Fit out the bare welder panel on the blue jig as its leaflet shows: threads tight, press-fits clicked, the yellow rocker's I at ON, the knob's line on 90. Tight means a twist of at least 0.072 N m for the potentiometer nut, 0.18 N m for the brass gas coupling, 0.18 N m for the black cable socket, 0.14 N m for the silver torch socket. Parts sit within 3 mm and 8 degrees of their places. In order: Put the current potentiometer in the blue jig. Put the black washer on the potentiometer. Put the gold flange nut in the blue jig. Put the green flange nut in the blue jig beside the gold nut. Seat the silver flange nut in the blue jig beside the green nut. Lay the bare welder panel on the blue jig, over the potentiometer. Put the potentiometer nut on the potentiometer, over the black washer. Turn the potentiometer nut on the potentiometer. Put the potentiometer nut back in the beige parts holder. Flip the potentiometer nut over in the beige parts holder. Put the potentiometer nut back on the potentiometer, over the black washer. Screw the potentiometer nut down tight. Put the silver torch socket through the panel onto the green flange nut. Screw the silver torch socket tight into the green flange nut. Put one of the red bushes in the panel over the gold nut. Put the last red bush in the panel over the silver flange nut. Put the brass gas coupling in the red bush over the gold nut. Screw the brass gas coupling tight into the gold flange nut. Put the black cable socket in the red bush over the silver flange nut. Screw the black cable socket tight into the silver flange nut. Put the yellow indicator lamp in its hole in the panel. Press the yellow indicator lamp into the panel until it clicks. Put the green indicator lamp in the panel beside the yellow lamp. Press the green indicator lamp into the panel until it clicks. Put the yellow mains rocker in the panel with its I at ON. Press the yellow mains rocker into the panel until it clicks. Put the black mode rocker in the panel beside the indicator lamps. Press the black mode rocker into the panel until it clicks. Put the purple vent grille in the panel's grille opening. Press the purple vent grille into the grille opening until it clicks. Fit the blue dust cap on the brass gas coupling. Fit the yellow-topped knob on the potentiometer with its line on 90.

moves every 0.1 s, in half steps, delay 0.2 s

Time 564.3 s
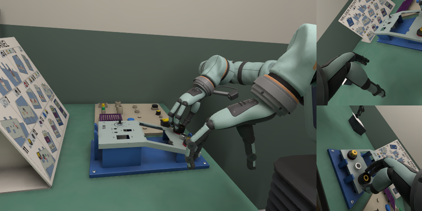C517 R521562403476597494425477437030t506519603i522562605m504561605e560534493 L529549333500600500600500498081t513510603i517412605m503412605e582498263

R506476501i499500501
R506478501t503500500i499500500
hold
hold
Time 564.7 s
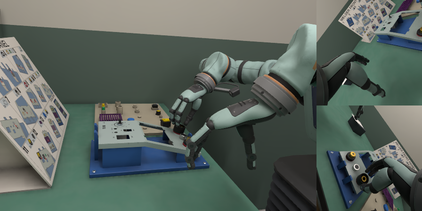C517 R521559403476597494425477437032t511517604i521561605m505561605e560532493 L529549333500600500600500498081t513510603i517412605m503412605e582498263

R502496500
hold
R494492509500502498500t500504500i500496500m500495500
R473486526501506496500
R452486543501510494500t500504500i500496500m500495500
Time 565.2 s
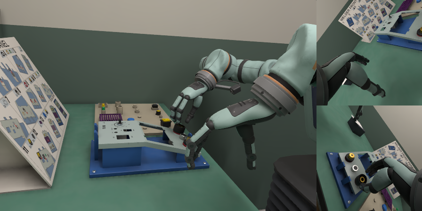C517 R522558403476597494425477438032t512517604i520561605m505561605e560531494 L529549333500600500600500498081t513510603i517412605m503412605e582498263

R434494556501512494500t500504500i500496500m500497500
R424500567501514494500m500498500
R420500569501516494500t501504499m500497499
R420502569500516492500t500500501m500499500
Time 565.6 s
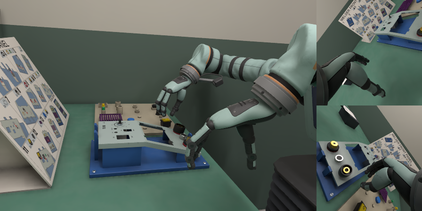C517 R509557413481598496420482443022t512522604i520556605m505556605e564527497 L529549333500600500600500498081t513510603i517412605m503412605e582498263

R422502569500516492500t501504499i499498499m500498499
R422502569501516494500t501513496i499493498m500494498
R422502567501516494500t500501500i500500501m500501500
R422504567501514494500m500502501
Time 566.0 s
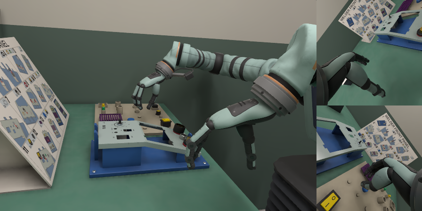C517 R492558429487599498412487453016t513525604i520554605m505554605e565527498 L529549333500600500600500498081t513510603i517412605m503412605e582498263

R420502567503514493500t499493502
R420502567503516493500i500502500
R422502567501516494500
R425502564501516494500
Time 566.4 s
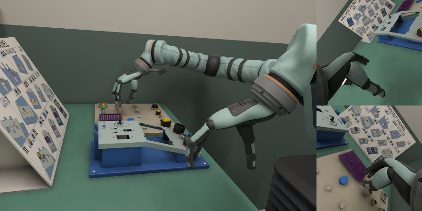C517 R474559444493600499407493463017t513525604i520554606m505554605e560529494 L529549333500600500600500498081t513510603i517412605m503412605e582498263

R434502554503514495500
R449500541504510497500
R467498527502506498500
R483498516502504500500
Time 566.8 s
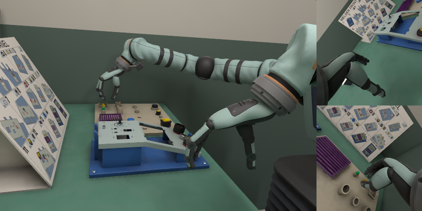C517 R458560458499600499404499473018t512524604i520555605m505554605e551531484 L529549333500600500600500498081t513510603i517412605m503412605e582498263

R493496506
R498496502502502502500
hold
hold
